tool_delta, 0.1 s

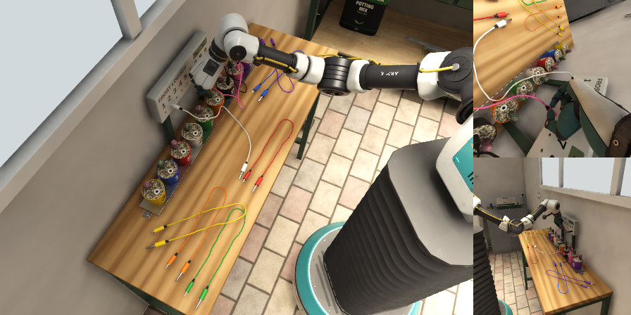R -113 868 775, -35 83 44, -43 27 -86, 1, tips 17 33 108, 19 54 110, 7 45 62, -11 43 55, -22 42 50. Base. Camera 1064, -1 86 51, 100 1 0

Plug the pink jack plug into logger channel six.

R500495500501508502499t500511493i503487491m500500501r500500501l500500500
